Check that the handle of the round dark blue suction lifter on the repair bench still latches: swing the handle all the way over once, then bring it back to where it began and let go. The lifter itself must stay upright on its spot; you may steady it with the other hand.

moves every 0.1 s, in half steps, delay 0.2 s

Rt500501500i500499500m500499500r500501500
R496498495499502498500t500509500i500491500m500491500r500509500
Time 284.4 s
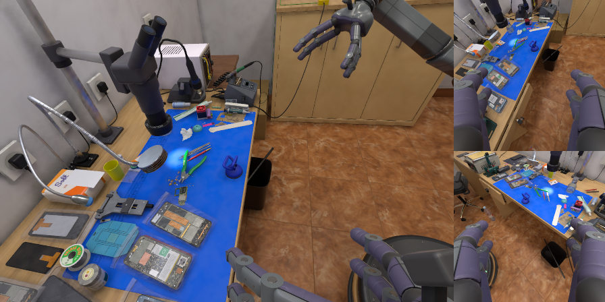C545 R564577421434561456444500583151t522413676i522587676m478587676r478413676e686596413 L516576274469561573595523521151t522588676i522412676m478412676r478588676e611584169

R489498489495506493500t500512500i500488500m500488500r500512500
R480496476491514488500t500511500i500489500m500489500r500511500
R469494465487522482500t500508499i500490499m500490499r500510499
R459494454483528477500t500505500i500489500m500489500r500511500
R451494446481532473500t500505500i500489500m500489500r500511500
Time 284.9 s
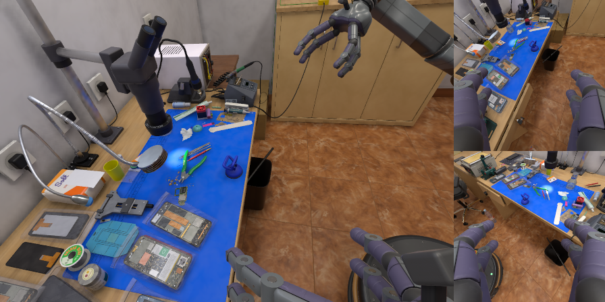C545 R560576416436564458453510588128t522426676i522573676m478573676r478427676e685594415 L516576274469561573595523521151t522588676i522412676m478412676r478588676e611584169

R448494443479536472500t500506500i500488500m500488500r500512500
R447494441479540472500t500508500i500489500m500489500r500511500
R447496439479540474500t500508500i500489500m500489500r500511500e454456530
R447500439480540476500t500508500i500488500m500488500r500512500e448458526
R448500443481538479500t500508500i500488500m500488500r500512500e452448527
